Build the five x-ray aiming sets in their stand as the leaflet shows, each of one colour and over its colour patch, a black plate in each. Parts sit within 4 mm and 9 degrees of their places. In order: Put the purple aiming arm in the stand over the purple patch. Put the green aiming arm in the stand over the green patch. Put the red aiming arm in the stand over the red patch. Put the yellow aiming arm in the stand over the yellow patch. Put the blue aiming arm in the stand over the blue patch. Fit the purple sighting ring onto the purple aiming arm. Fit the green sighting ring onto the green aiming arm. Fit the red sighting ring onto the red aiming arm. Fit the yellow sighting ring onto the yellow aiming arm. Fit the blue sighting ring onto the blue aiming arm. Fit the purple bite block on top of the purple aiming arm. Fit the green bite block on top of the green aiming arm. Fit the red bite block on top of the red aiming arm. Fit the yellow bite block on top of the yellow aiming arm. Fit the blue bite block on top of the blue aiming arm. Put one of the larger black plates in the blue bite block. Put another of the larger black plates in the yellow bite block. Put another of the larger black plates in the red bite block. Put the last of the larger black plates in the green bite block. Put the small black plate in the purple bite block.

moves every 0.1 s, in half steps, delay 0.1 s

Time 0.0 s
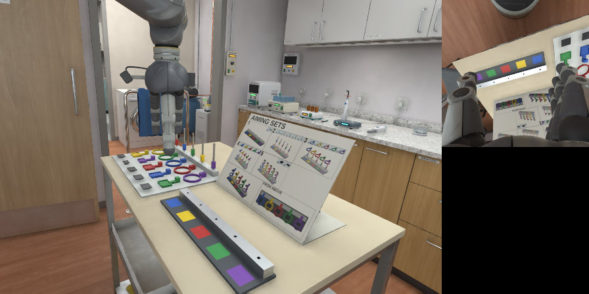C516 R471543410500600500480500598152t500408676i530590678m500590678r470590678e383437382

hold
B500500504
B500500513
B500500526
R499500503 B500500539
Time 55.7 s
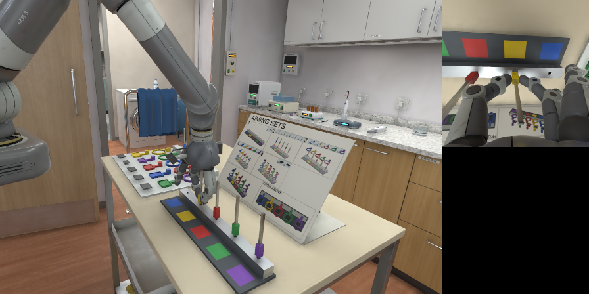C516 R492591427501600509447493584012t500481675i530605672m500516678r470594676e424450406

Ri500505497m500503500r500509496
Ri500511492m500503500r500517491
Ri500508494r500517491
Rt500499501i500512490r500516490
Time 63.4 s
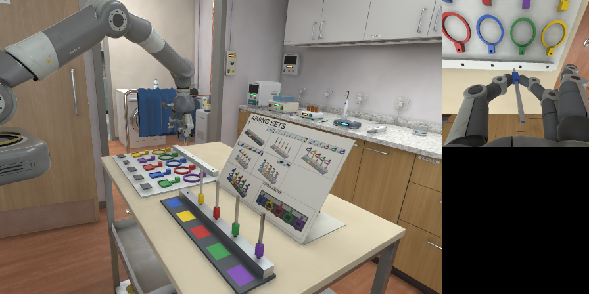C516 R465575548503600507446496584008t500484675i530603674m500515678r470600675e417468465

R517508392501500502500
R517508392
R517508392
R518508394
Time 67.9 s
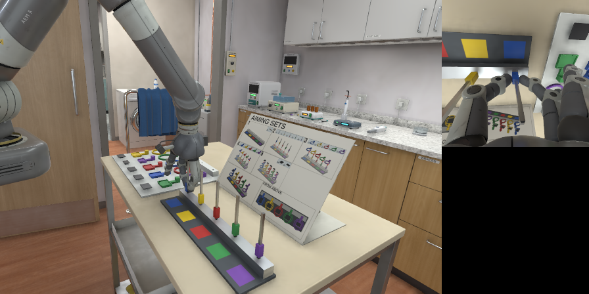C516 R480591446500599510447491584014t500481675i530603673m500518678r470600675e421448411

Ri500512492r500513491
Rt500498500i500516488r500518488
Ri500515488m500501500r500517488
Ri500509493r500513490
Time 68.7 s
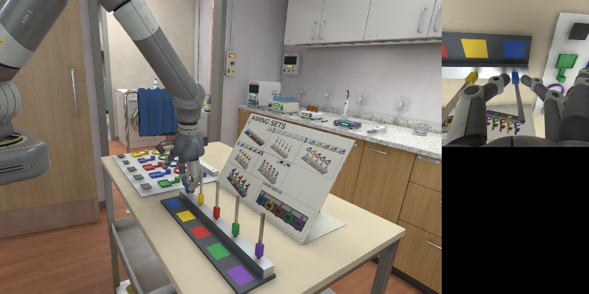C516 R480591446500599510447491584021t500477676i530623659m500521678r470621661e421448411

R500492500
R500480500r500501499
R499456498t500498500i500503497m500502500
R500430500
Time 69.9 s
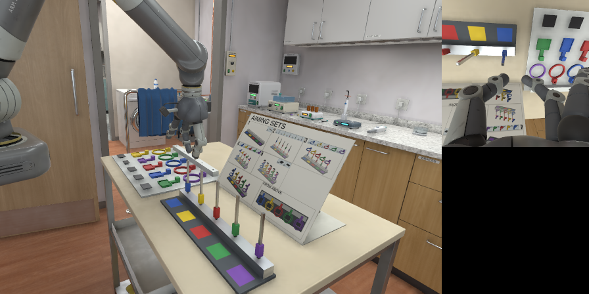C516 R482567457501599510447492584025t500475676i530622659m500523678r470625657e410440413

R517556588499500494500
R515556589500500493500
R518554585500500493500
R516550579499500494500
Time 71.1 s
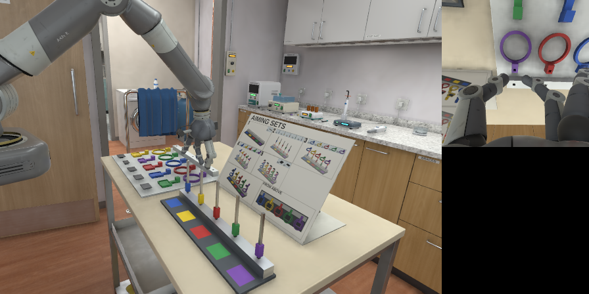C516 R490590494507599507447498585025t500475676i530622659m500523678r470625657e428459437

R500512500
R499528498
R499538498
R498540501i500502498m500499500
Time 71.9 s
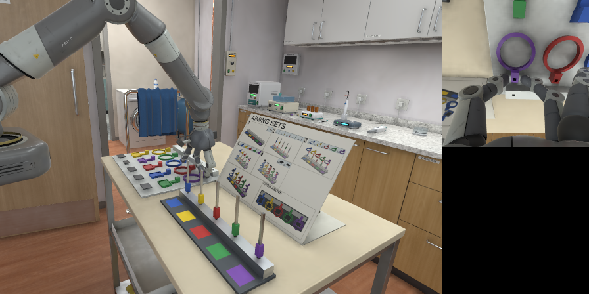C516 R490599494508599508446497584021t500476675i530621660m500520677r470623658e431464439

Rt500503499i500503498m500494498r500500501
Rt500502501i500504496m500499501r500501499
Rt500504501m500497501
Rm500498501
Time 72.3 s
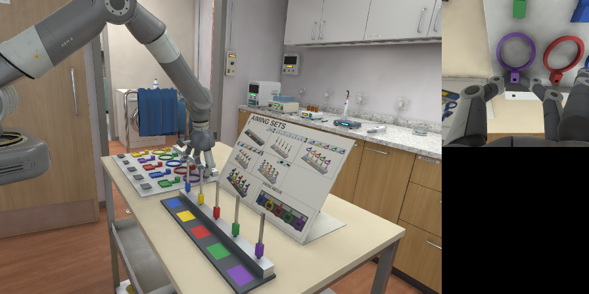C516 R490600494508599508446497584016t500478675i530622660m500517677r470625657e431464439

Rt500504498i500500501m500493497r500500501
Rt500512494i500494505m500481491r500496503
Rt500518491i500493506m500472485r500493506
Rt500517492i500490508m500474487r500492506
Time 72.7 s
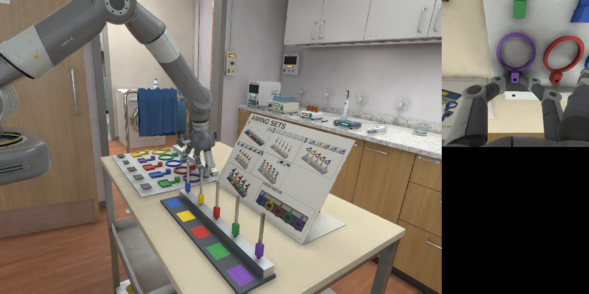C516 R490600494508599508446497584011t500480675i530624658m500515677r470623658e431464439

Rt500518492i500493505m500472486r500492506
Ri500496503m500471485r500492506
Rt500520491i500498501m500469484r500492505
R500498500r500492505
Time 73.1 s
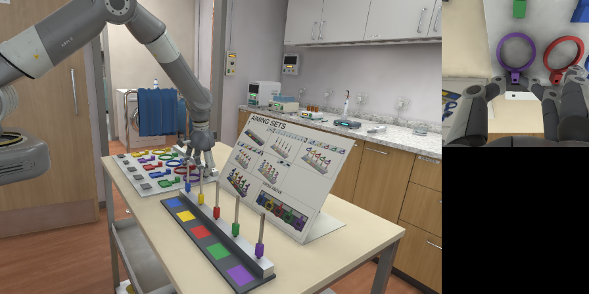C516 R490600494508599508446497584010t500482675i530608670m500515677r470614665e431464439

R500484500i500501499r500492505
R501466497r500492505
R502438492r500492504
R507418480i500504497r500492504
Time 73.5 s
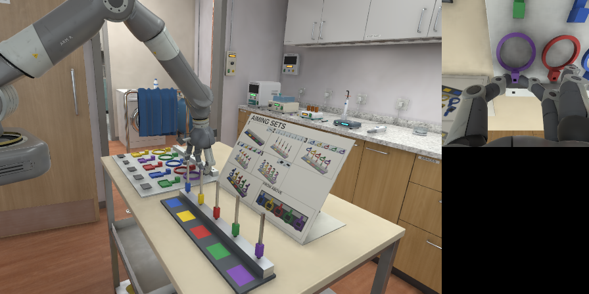C516 R490596494508599508446497584009t500482675i530604673m500514677r470605671e430462438

R517420450r500493504
R527436424
R532450409
R533456403
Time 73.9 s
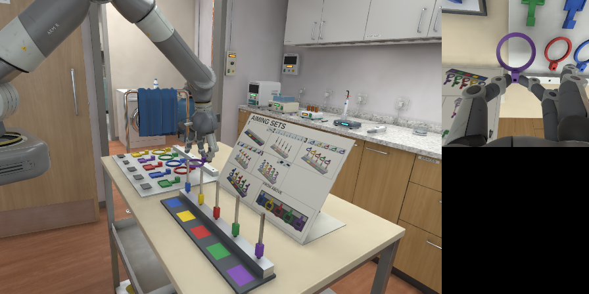C516 R493580484508599508446498584009t500482675i530602674m500514677r470597675e424453429

R532458402499500503500
R534460401
R534462401501500502500
R532462402
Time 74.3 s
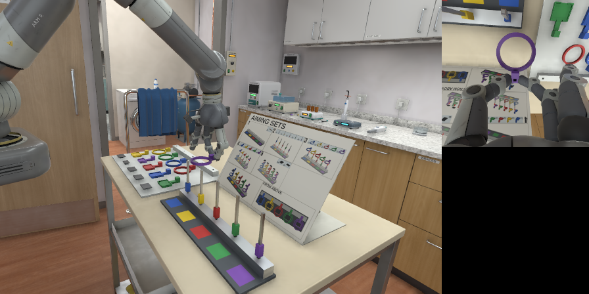C516 R501570462507599508446497584009t500482675i530602674m500514677r470596676e422448417

R534466401500498500500
R535476398
R535488395
R535496395
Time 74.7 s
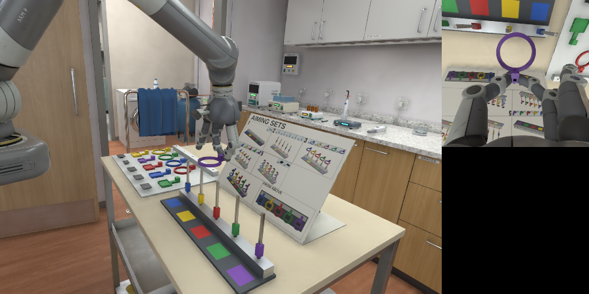C516 R507563443507599509445496583009t500482675i530602674m500514677r470596676e420447407

R535500395
R535500395501500502500
R537500394500498500500
R535500395
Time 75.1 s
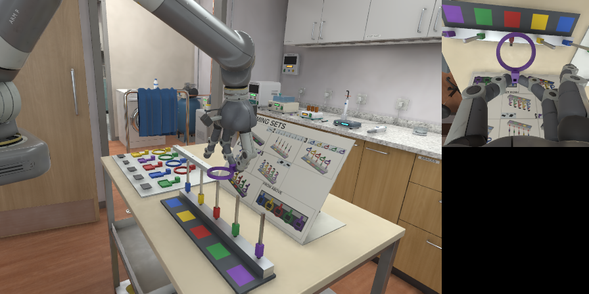C516 R516562417506599510445495583009t500482675i530602674m500514677r470596676e423450398

R534500396500500500500
R535500395
R536500400
R532500409
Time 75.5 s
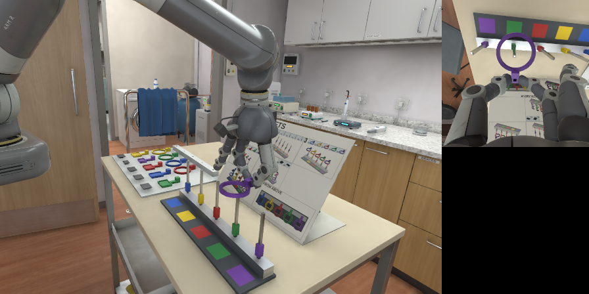C516 R524562393506599510444495583009t500482675i530602674m500514677r470596676e428456389

R524500427
R518500448
R512500465
R507500480
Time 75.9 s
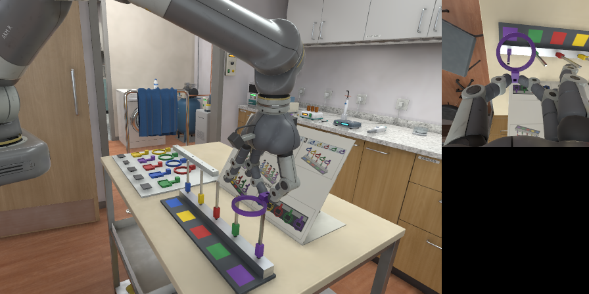C516 R529562377506599510444495583009t500482675i530602674m500514677r470596676e432463382

hold
hold
hold
R500498500500498500500
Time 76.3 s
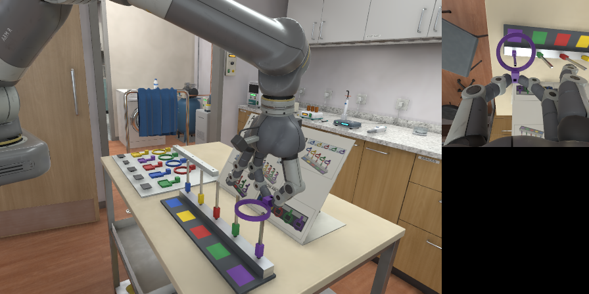C516 R530562374506599510444495583009t500482675i530602674m500514677r470596676e433464381

R499500498
R490504494498502501500
R483506491498504501500
R483504491498504501500
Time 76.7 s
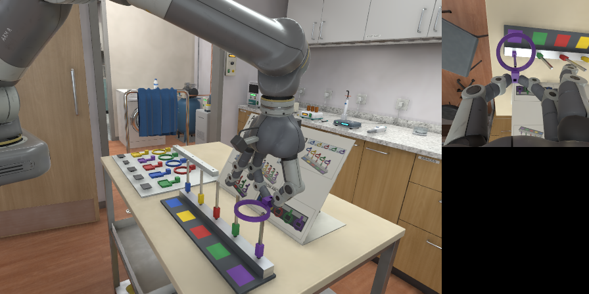C516 R529563373506599510444495583009t500482675i530602674m500514677r470596676e432463381

R485504490
R492508495498502501500
R497510499
R501510502
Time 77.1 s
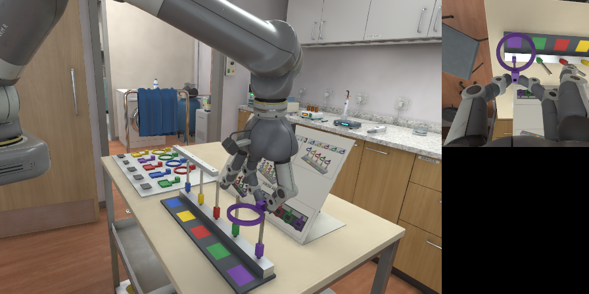C516 R526564371506599508446496584009t500482675i530602674m500514677r470596676e431462381

R500510500
R500510500
R500508500
R500504500
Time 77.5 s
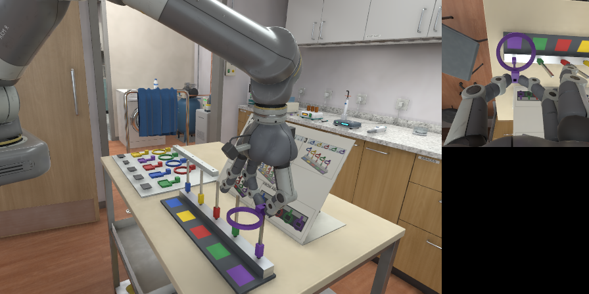C516 R527566372505600508446496584009t500482675i530602674m500514677r470596676e431463381

hold
R498500501
hold
R500502500
R500514500
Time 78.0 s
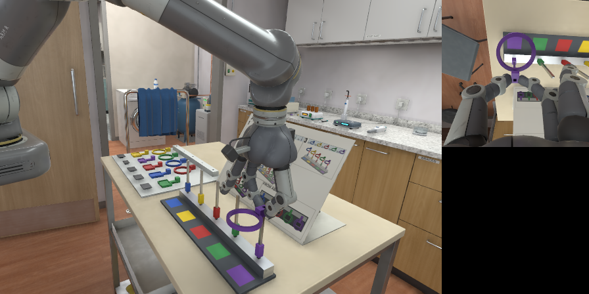C516 R526567372505600508446496584009t500482675i530602674m500514677r470596676e432463381

R500528500
R500548500
R500562500
R498560501
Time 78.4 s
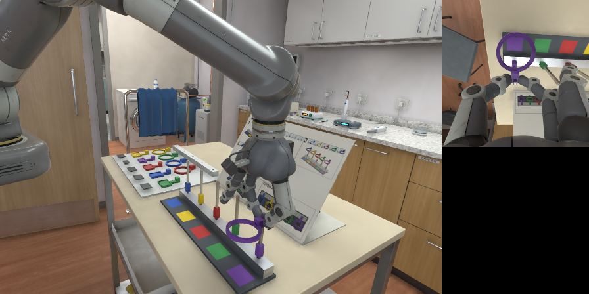C516 R527573372505600508446496584009t500482675i530602674m500514677r470596676e433465380

R500546500
R498530501
R500516500t500515494i500505497m500477489r500499500
R500508500t500505498i500502499m500492497
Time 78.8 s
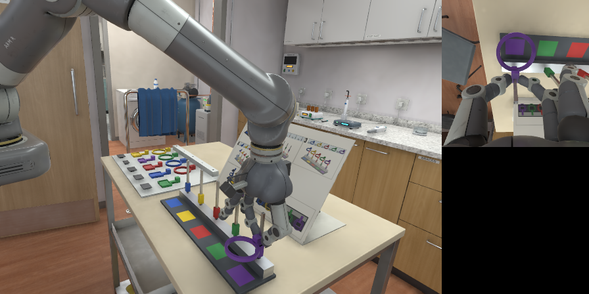C516 R526584372505600508446496584009t500482675i530602674m500514677r470596676e436469379

Rt500499500i500501500m500501500r500501500
Rt500498500i500499500m500502500r500501500
Rt500497500m500503500
Rt500497500i500498501
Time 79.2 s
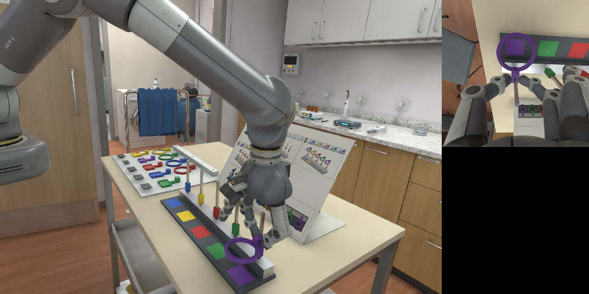C516 R526585372506600508446496584014t500480675i530601674m500517677r470596676e436470379

Rt500496500i500501500m500503500r500505497
Rt500498500i500506497m500503500r500511494
Rt500498501i500515490m500503501r500517490
Ri500518487m500503501r500519488
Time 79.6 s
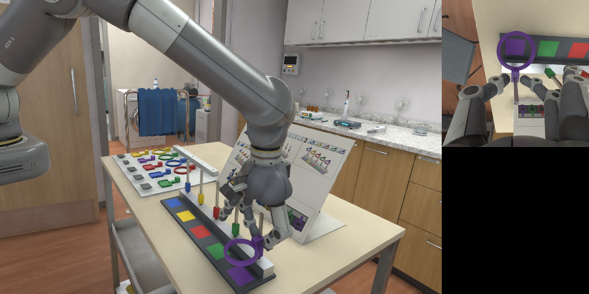C516 R526585372505600508446496584020t500477675i530603673m500520677r470600674e436470379

Rt500499501i500513490r500516489
Rt500499500i500506495r500512491
Ri500506495r500507494
R500496500i500506495m500501500r500504496
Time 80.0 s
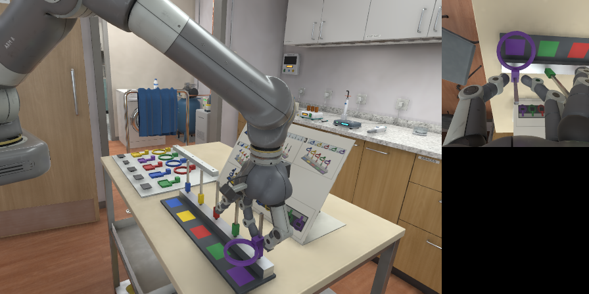C516 R526585372505600508446496584023t500475676i530618662m500522678r470620661e436470379

R500484500r500503498
R500468500
R499440498i500501499
R498416501
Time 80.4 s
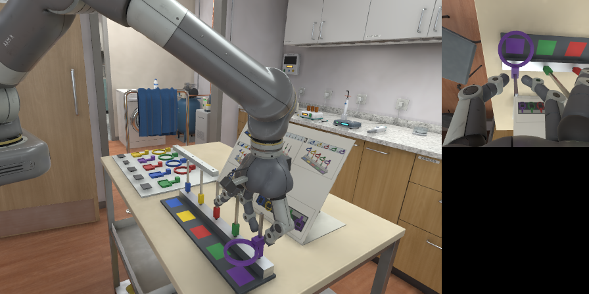C516 R526580372505600508446496584025t500475676i530624658m500523678r470625657e435468379

R496408509
R492416521
R482444548i500502498
R470476574
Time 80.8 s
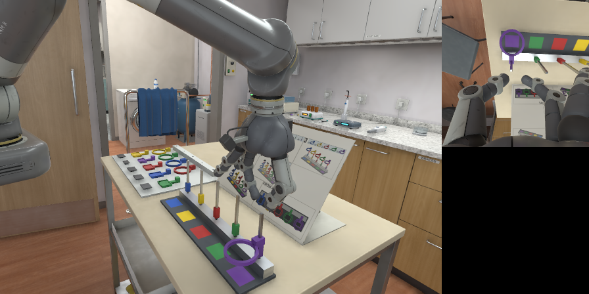C516 R525561375506599508446497584025t500475676i530623659m500523678r470625657e430460382

R464498591
R461508598
R459512599i500503497
R461512598
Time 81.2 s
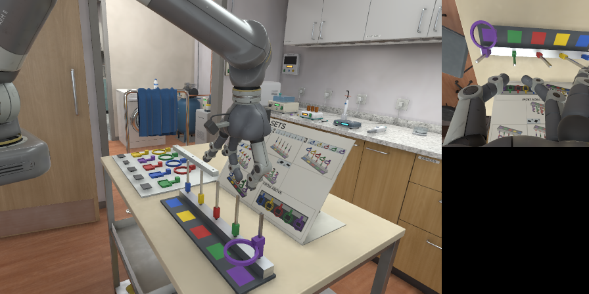C516 R517561395506600508446497584025t500475676i530623659m500523678r470625657e424452390

R461512598
R459512599
R459512599
R459512599
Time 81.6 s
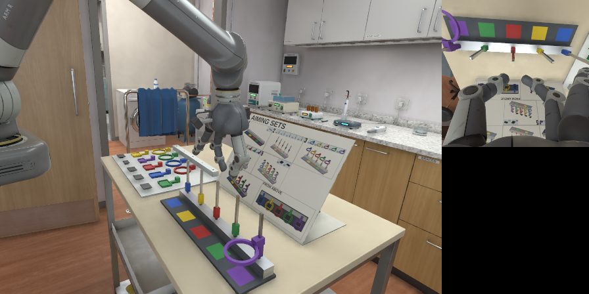C516 R509564414506600508446497584025t500475676i530622659m500523678r470625657e419447399

R461514598
R461516598
R461516598
R459516596502500499500
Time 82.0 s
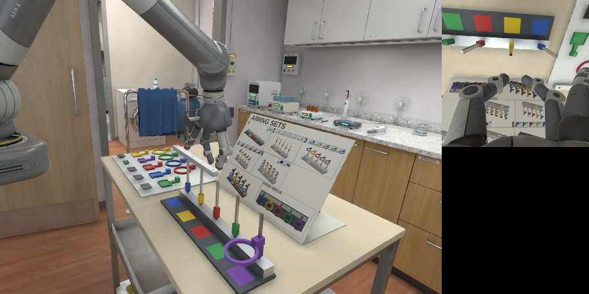C516 R500567436506600508446497584025t500475676i530622659m500523678r470625657e417445407

R459518596
R461520598
R461520598
R459520596
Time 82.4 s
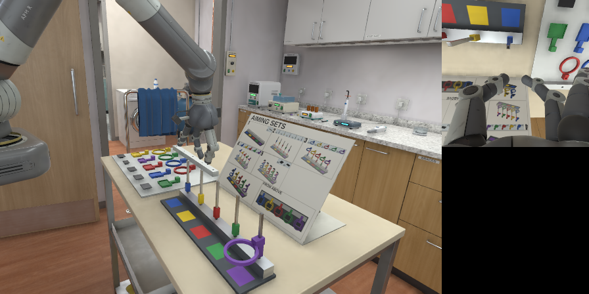C516 R490572461506599508446496584025t500475676i530622659m500523678r470625657e416444416

R459518596
R461518598499500498500
R461518598
R461520598
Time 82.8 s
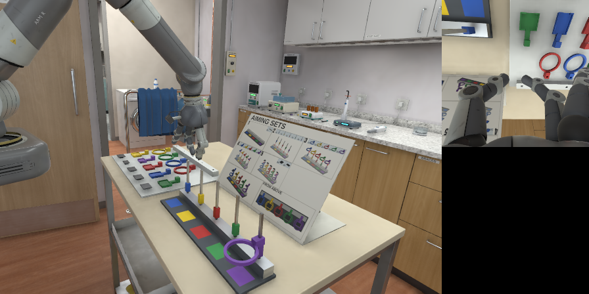C516 R482576482507600507447497585025t500475676i530622659m500523678r470625657e416446426

R461518595
R459518596
R458518597
R459520596
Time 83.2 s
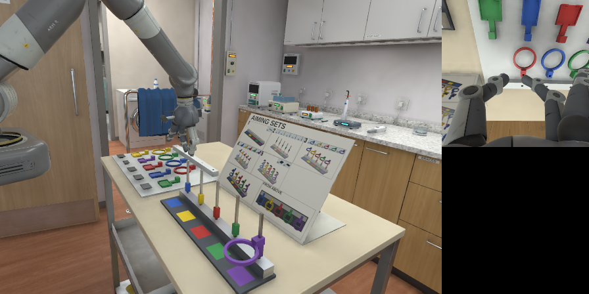C516 R473580504507600507447497585025t500475676i530622659m500523678r470625657e417450438

R461520598
R461518598
R461518598
R461518595502500499500
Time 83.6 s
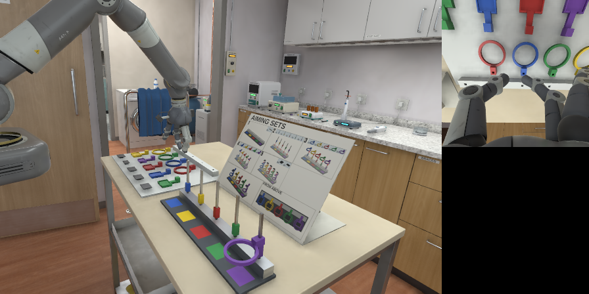C516 R464584526507600507447498585025t500475676i530622659m500523678r470625657e416457452

R463518590
R466516583
R472514566
R481510546
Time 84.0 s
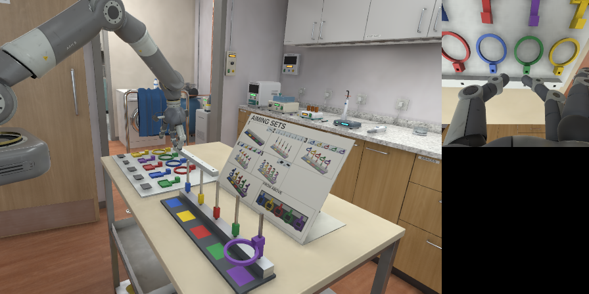C516 R456588545507600507447498585025t500475676i530622659m500523678r470625657e415465464

R489504528
R493502516
R498500508
R499500503
